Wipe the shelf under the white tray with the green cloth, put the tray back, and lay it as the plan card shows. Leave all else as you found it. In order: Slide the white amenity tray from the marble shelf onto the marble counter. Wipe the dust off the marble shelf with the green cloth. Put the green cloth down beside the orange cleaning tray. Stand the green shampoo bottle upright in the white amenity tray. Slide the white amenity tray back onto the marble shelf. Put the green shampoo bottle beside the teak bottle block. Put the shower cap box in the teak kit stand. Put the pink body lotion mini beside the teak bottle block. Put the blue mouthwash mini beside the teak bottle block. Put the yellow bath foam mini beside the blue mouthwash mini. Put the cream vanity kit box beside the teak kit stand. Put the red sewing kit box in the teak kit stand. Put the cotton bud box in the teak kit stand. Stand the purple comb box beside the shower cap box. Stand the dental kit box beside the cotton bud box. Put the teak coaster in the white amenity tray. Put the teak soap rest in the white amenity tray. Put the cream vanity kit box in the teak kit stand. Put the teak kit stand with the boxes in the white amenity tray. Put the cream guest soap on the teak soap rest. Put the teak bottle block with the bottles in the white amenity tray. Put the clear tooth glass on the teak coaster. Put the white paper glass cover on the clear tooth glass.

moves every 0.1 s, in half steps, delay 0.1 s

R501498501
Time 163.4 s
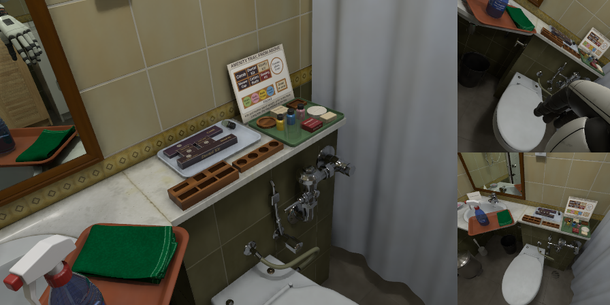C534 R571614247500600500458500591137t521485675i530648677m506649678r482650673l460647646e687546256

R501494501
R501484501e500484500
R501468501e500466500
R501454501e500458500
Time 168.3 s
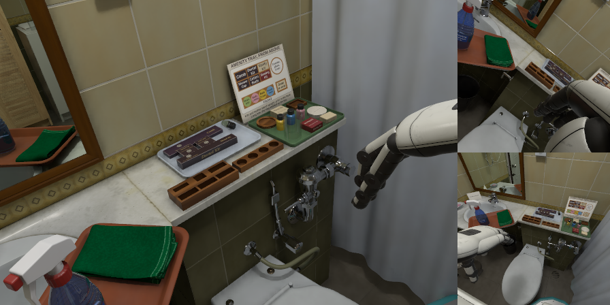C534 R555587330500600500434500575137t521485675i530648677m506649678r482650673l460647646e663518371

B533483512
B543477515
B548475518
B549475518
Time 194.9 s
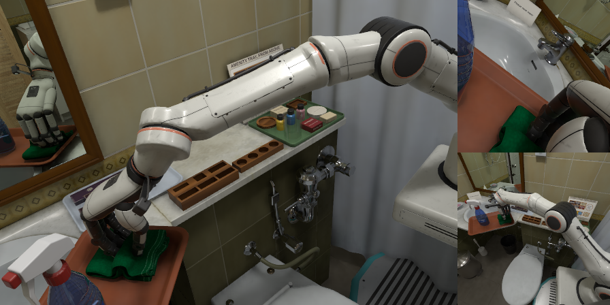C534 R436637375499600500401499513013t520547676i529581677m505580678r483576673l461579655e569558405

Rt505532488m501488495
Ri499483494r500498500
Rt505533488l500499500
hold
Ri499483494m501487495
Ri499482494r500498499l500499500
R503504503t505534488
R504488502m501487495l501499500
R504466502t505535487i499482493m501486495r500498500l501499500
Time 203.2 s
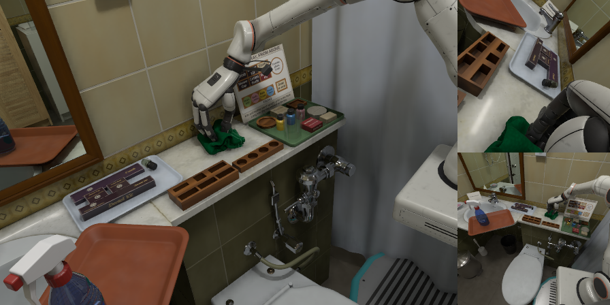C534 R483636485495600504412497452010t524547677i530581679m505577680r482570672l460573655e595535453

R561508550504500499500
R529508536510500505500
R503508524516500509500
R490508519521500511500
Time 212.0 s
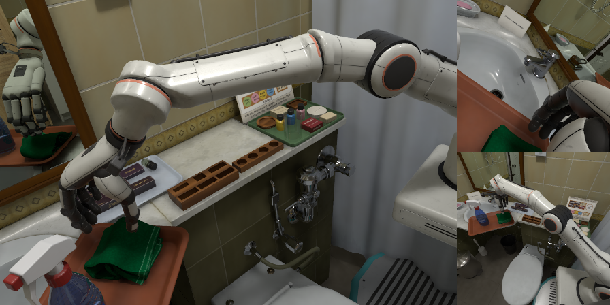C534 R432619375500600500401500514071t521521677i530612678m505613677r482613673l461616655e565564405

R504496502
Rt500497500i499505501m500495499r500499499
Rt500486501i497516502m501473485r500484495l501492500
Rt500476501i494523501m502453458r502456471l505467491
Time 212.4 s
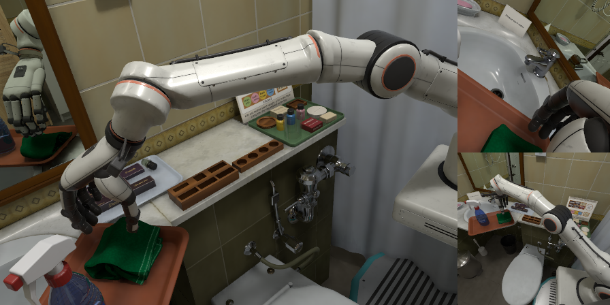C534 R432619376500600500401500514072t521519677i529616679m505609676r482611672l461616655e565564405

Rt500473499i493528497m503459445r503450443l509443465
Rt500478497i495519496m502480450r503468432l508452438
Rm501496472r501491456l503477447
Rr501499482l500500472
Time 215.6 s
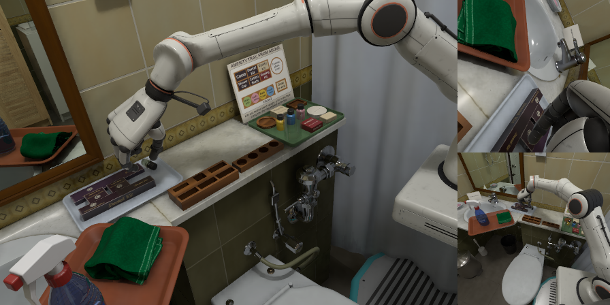C534 R435625439477589538426510433020t522536676i522593678m509562605r486557594l470555585e574548432

R510514556519474507500t500501500i500501500m500500501r500500499l500500499
R510518547517476507500t500501500i499499500m500500501
R508518539515480505500t499495502i498507502r500500502l500500501
R506524522510486502500r500500501
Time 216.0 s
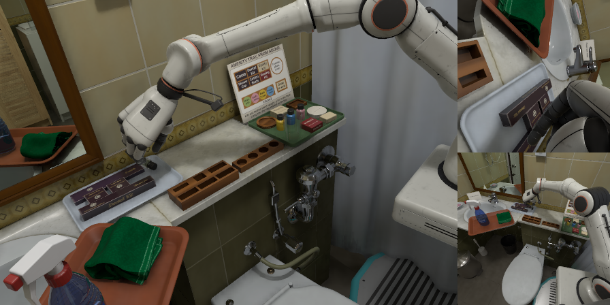C534 R436628451464582544440516422015t522540676i522591677m509562605r486557593l470555584e575547436

R505526512506494500500
R503516506503498500500
hold
hold
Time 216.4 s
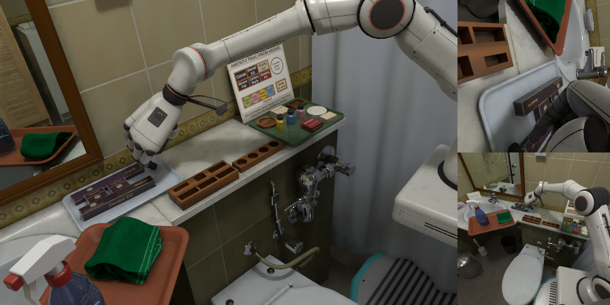C534 R436632453461580546444519420019t521538677i522594678m509562605r486557594l469555584e575548437

hold
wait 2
R501498504500494500500
R498500507500490500500
R498514507
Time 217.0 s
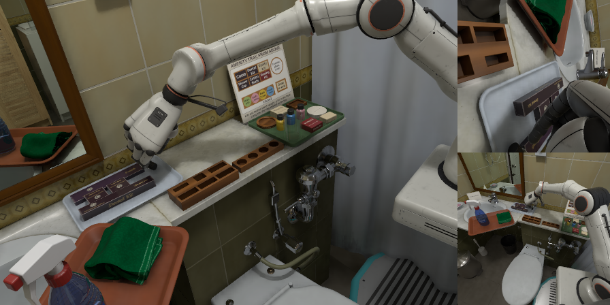C534 R435633454460580545447519418019t521538677i522594678m509562605r486557594l469555584e574549438

R501528501
R503530500500498500500
R503522500
R501512501
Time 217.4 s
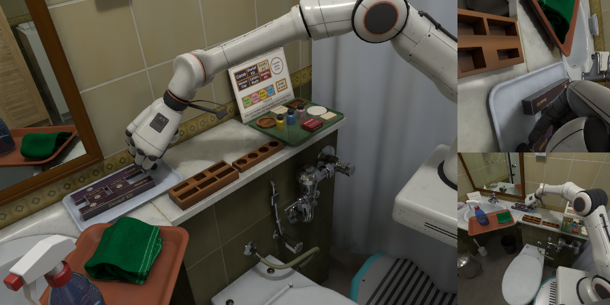C534 R435638454459580544448519417019t521538677i522594678m509562605r486557594l469555584e573550438

hold
hold
R504502502i500502500
Rt500504500i500498500
Rt500506500i500496500
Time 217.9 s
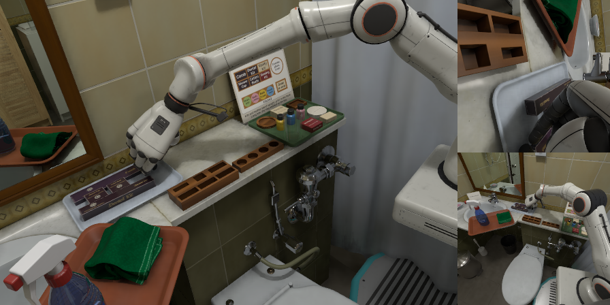C534 R435639454459580544448519417017t521539677i521593678m509562605r486557594l469555584e573550438

Rt500506500
Rt500505500i501495500
Rt500505500i501495500
Rt500505500i501495500
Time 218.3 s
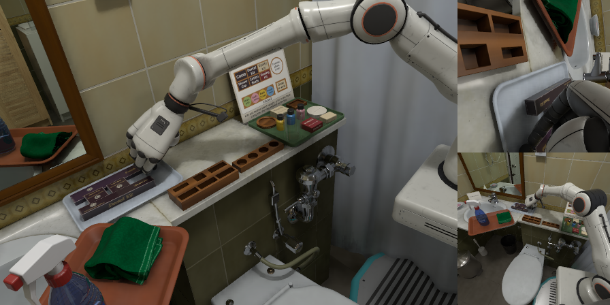C534 R435639454459580544448519417007t522547677i522588678m509562605r486557594l469555584e573551438

Rt500505500i500495500
Rt500501500i500499500
Rt500504498i500495498m500500499r500500499l501500499
Rt501508497i502491497m500500496r500500496l501501496
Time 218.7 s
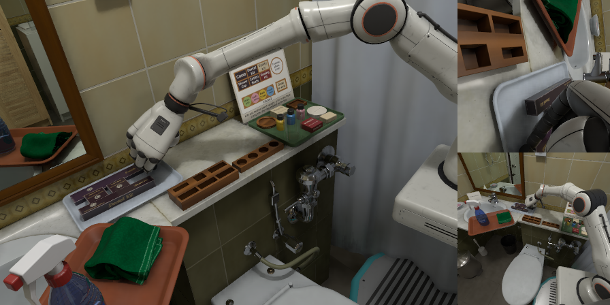C534 R435639454459580544448519417004t521549677i522586678m509562605r486557593l470555584e573551438

Rt501511496i502489496m500500495r500500496
Rm500500495r500500496l501501496
Ri501490497m500500496r500500496l501501497
Rm500500496r500501496l501501497
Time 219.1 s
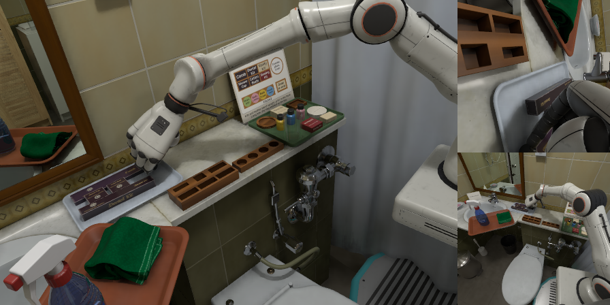C534 R435639454459580544448519417003t521550676i522585678m509563599r486557587l470557579e573551438

Rm500500496r500501496l500501497
Rm500500496r500501496l500501497
Rm500500496r500501496l500501497
Rm500500496r500501496l500501497
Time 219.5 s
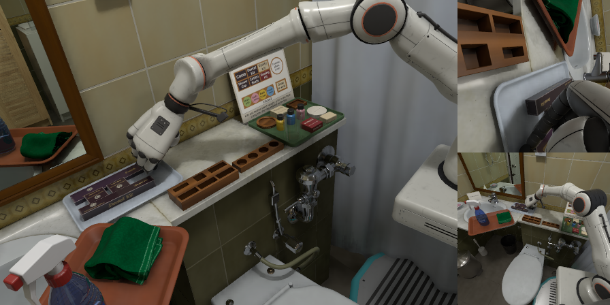C534 R435639454459580544448519417003t521550676i522585678m509563594r486558582l470559574e573551438

Rm500500496r499501497l500501497
hold
Rm500501497r499502499
R504498499
R506486497497502500500
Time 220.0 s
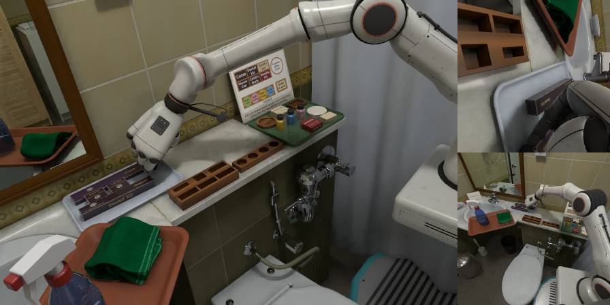C534 R435639454459580544448519417004t521550676i522585678m509564589r485560580l469559572e573550438

R510474496492506500500
R514466495483510499500t501506498i501493498r500501499
R517470492477514499500t501504499i500496499m500500501r500501500l500500501
R517474492473518497500m500499503r500500502l501499502
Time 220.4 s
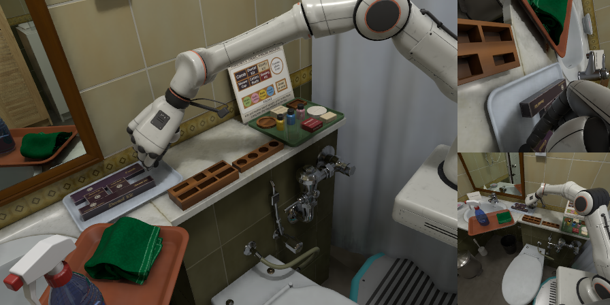C534 R438634453463585537442510419004t521549676i522585678m509564589r486561579l469559572e575548439

R517478492472520496500
R514480495470520497500t501506499i501494499
R513482494469520496500t501507499i501493498m500501500r500500499
R513486496469520496500t501508498i501491497m500501499r500501498l500501499
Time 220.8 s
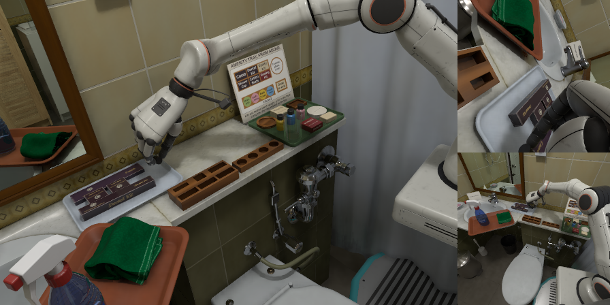C534 R441631451470592524432497427004t522550676i522586678m509563591r486560582l469559574e577546441

R512486495469518496500t501507498i501493498m500501498
R513486496469518496500t501506498i501495498m500500499
R511486498469518496500t501505499i501496499
R510488496468518494500t500504499m500499502r500499501l501499501
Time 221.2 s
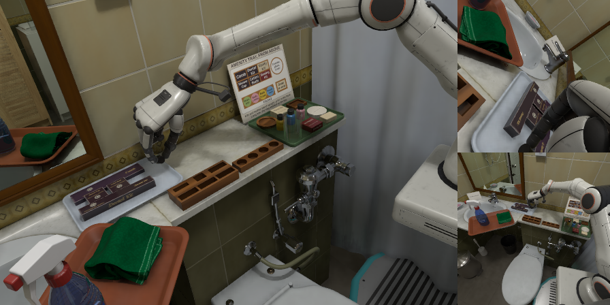C534 R443628448477597504421483442004t522549676i522585678m510564590r486561580l469560573e579545443

R510492496468518494500i500496499r500499502l501499502
R510492499468518494500m500500503l501499502
R511492498468518494500i500495499
R510494499469518493500r500500501
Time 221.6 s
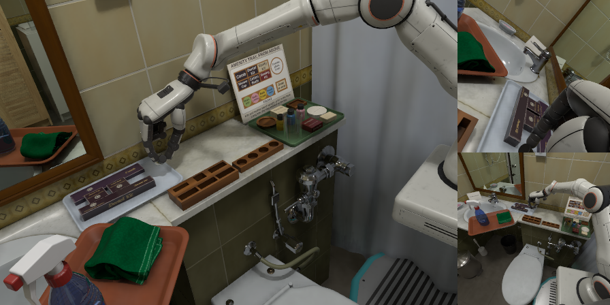C534 R445627447480597485413476456004t522549676i522586678m510563592r486560582l469558575e579545446

R509494498469516493500
R509496498466516493500
R509498498468516491500
R508498500468516491500
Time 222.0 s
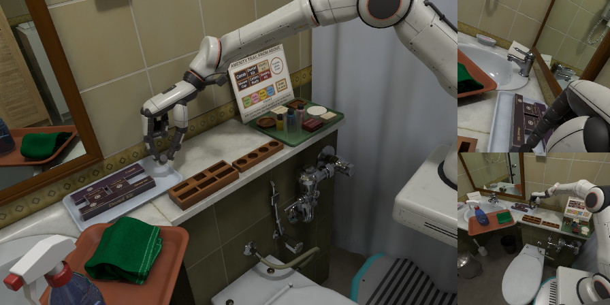C534 R447626445483592464407473474004t522549676i522586678m510563593r486560583l469558575e579546448

R507498499468516491500
R507498499468516491500
R507500499468514491500
R507502499468514491500
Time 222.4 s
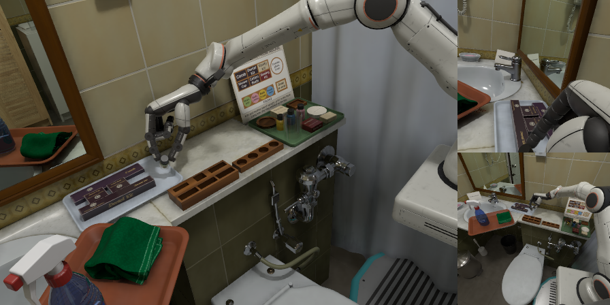C534 R448626444485580443403477494004t521549676i522586678m510563593r486560583l469558575e579548451

R506504500468514491500
R504504499468514491500
R503506500467514490500
R503508500467514490500
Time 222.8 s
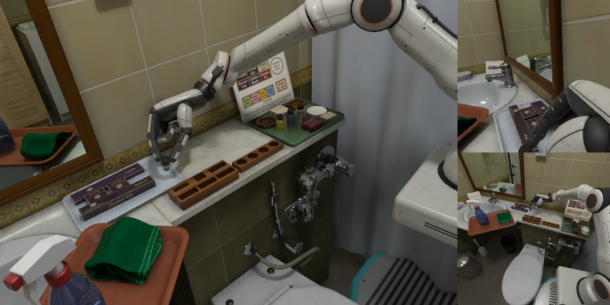C534 R448626443483565426402485509004t521549676i522586678m510563593r486560583l469558575e578550453

R501510501468514491500
R499514501471512491500
R496516504475510493500
R496524504485506495500
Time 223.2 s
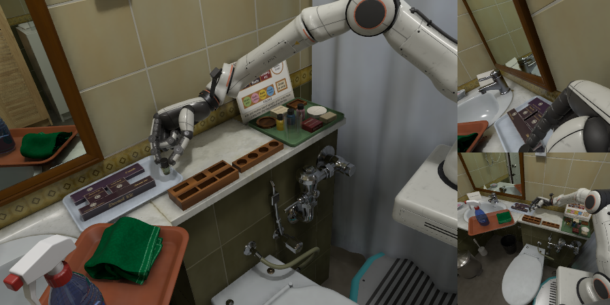C534 R447628443480551416402494519004t521549676i522586678m510563593r486560583l469558575e576554456

R499526501493504498500
R500516500
hold
hold
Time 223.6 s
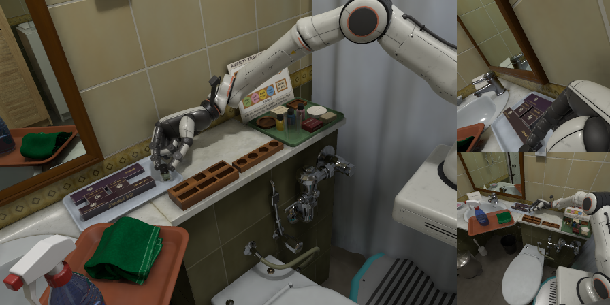C534 R446633443479546414403497522004t521549676i522586678m510563593r486560583l469558575e574556456

hold
R503498500t501505499i501494498
hold
hold
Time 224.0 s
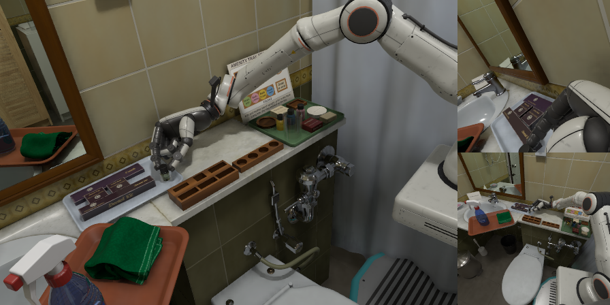C534 R446633443479546414403497522004t521549677i522585678m510563593r486560583l469558575e574556456

hold
Rr500500499
R501498501
R498500504499498501500
R500502506497498500500
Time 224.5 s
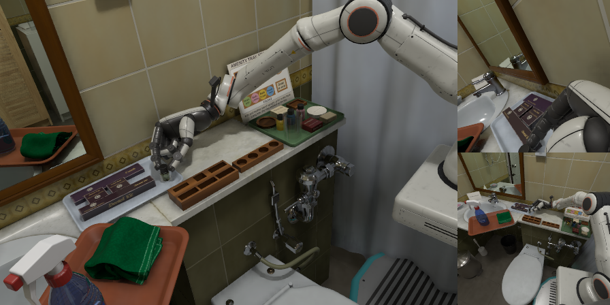C534 R446633443479546414402497522004t522549677i522585678m510563593r486560582l469558575e574557457

R501504504
R503504500
hold
hold
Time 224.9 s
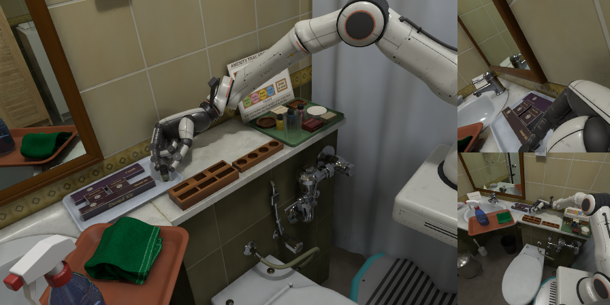C534 R446634444480545413402498521004t522549677i522585678m510563593r486560582l469558575e573558457

hold
Rt500504499i501496499
Rt500501500i500499500
Rt500499500i500501500
Rt500499500
Rt500498500i500502500
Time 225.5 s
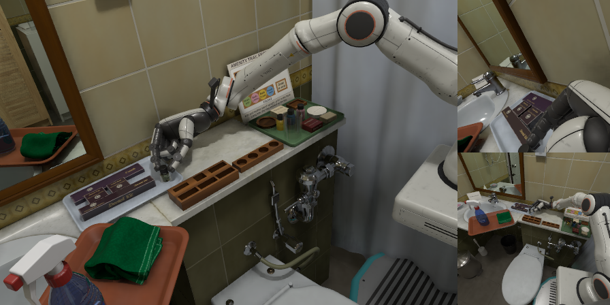C534 R446634444480546413402498521006t522548677i523586678m510563593r486560582l469558575e573558457

Rt500497500i499502500
Rt500493500i499506500m500499502r500499502l500499502
Rm500500503r500497504
Ri499503500r500496505l500499502
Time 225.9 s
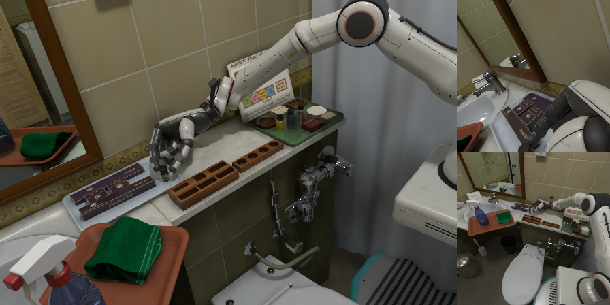C534 R446634443480546413402498521014t522542677i522591678m510563595r486558585l469557577e573558457

Rm499500503r500497505l500500502
R503494500m499500503r500500503l500500502
R505486503t499500500m499500503r500500503l500500502
R507476505m500500503r500500503l500500502
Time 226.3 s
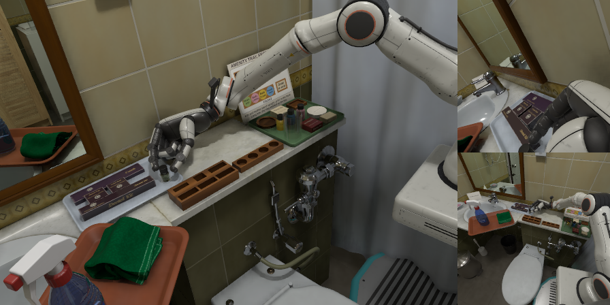C534 R446633444480546413402498521016t522541677i521593678m509563598r486556590l469557579e573557457

R508468506m500500503r500500503l501500502
R511466506m500500503r500501502l501500502
R508474503m500500503r500501502l500500502
Rm500500503l500500502
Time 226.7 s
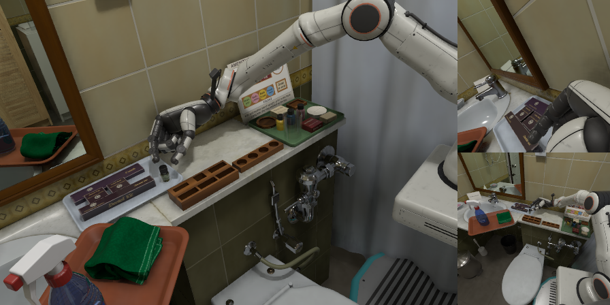C534 R448627445479546413402497522016t521541677i521593678m509562602r486556593l469557582e576554457

Rm500500503
R503498500l501499501
R503494500t500498500i500502500m500500502l501499501
R507482496504498502500t500492500i500508500
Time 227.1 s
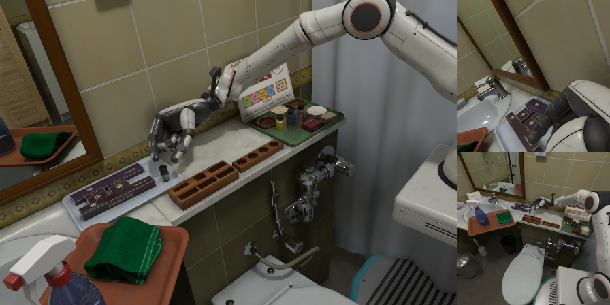C534 R448627445480546413402498521016t521540677i521593678m509562605r486557594l470556583e576554457

R513470491510494505500t500490500i500509500l500499501
R512464486517490507500
R509470486522488507500
R502472487526486508500
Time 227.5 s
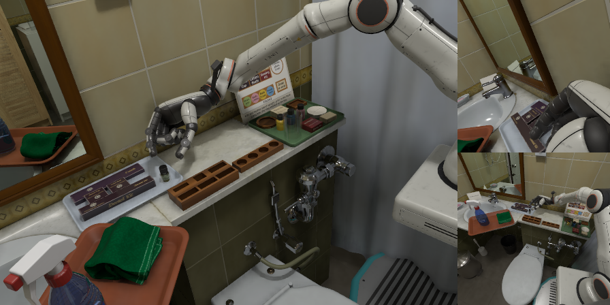C534 R450621442483556419401490513030t521531677i521602678m509562606r486557594l470555584e579550454

R499476490529484509500
R495478491532484509500
R493484493532484509500
R492488494531484510500
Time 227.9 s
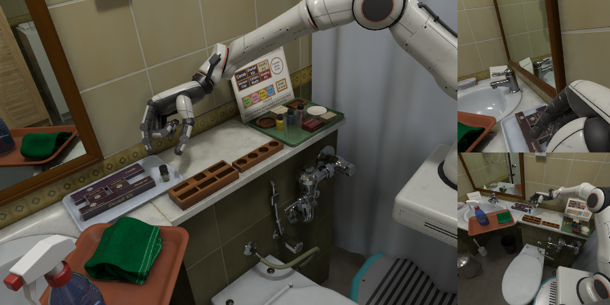C534 R448618441488573433402482498031t521530677i521602678m509562606r486557594l470555584e579548452

R490490495531484510500
R489492494532484509500
R489494494532484509500
R487496498531484510500
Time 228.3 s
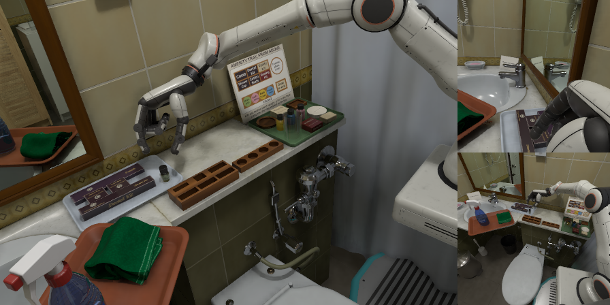C534 R446618441489585448404478483031t521530677i521602678m509562606r486557594l470555584e577549449

R486498496531484510500
R485502498531486507500
R484504501531486507500
R483506502532484509500
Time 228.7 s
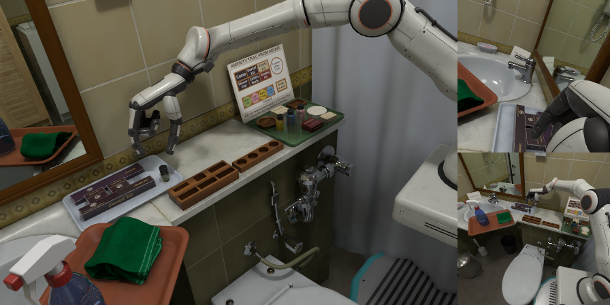C534 R442620442489594468408478466031t521530677i521602678m509562606r486557594l470555584e575551447

R482512500532484509500
R479516503532484506500
R477520507532486506500
R477526513529488506500
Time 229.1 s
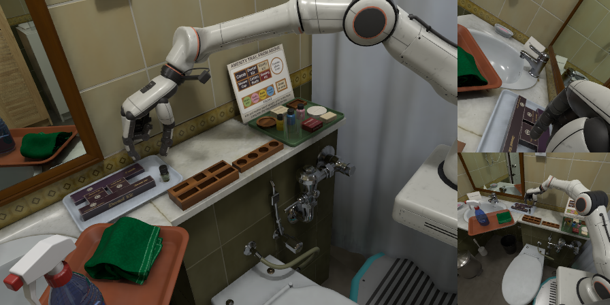C534 R436624444486599491415483451031t521530677i521602678m509562606r486557594l470555584e571555445

R479532513524488506500
R485534513515492502500
R491530511507498502500
R497516505503500503500
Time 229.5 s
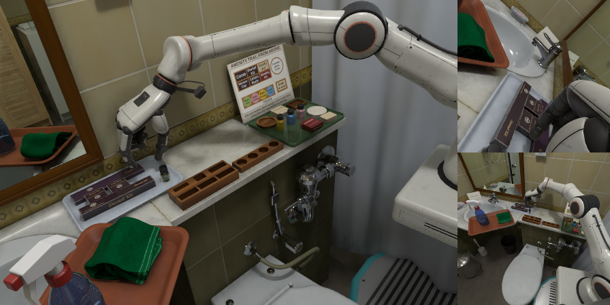C534 R432631447485599502418488444031t521530677i521602678m509562606r486557594l470555584e567561445

R501504501
hold
hold
R501512501
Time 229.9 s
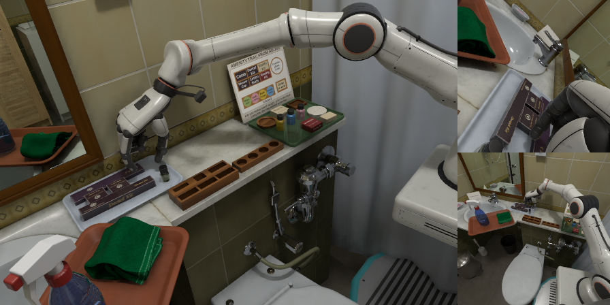C534 R432632447484599502418488444031t521530677i521602678m509562606r486557594l470555584e567560445

R501524501501500499500
R501528501
R503518500
R506510500
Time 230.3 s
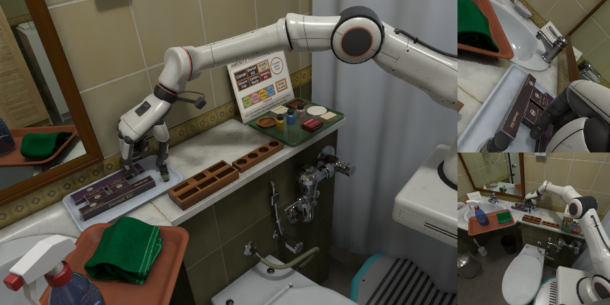C534 R432638448485599503418489444031t521530677i521602678m509562606r486557594l470555584e566562445

R507502502
R507498505
R508498506
R512498508
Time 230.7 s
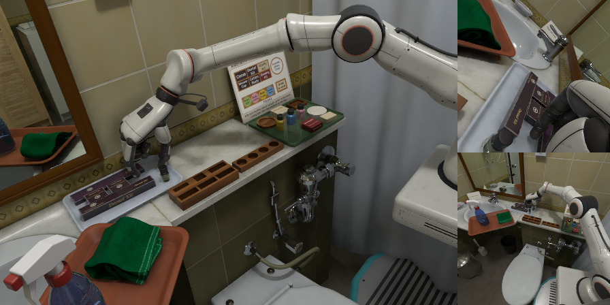C534 R433638449485599503418489444030t521531677i521602678m509562606r486557594l470555584e566561445

R515498508
R518498511
R522498515
R529498520
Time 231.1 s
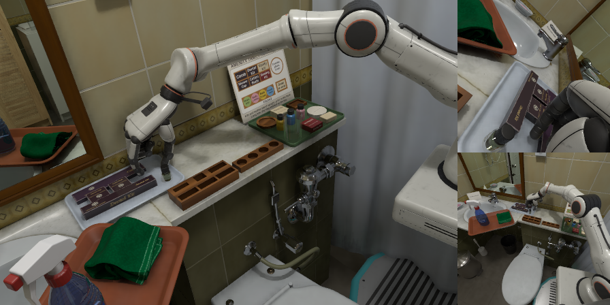C534 R437638452485599503418489444029t521532677i521602678m509562606r486557594l470555584e569558446

R531498523
R537498526
R542498532t500498500
R545498532
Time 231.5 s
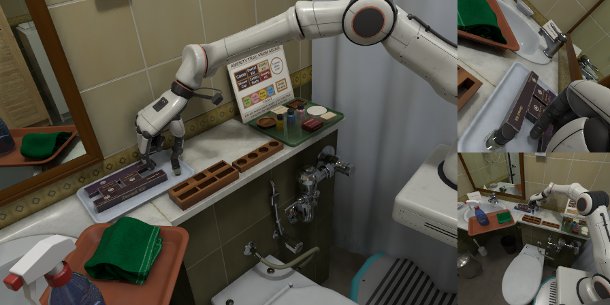C534 R444638457484599503418489444029t521532677i521602678m509562606r486557594l470555584e574552448

R548498535t500497500
R549498534
R548498535
R546498534
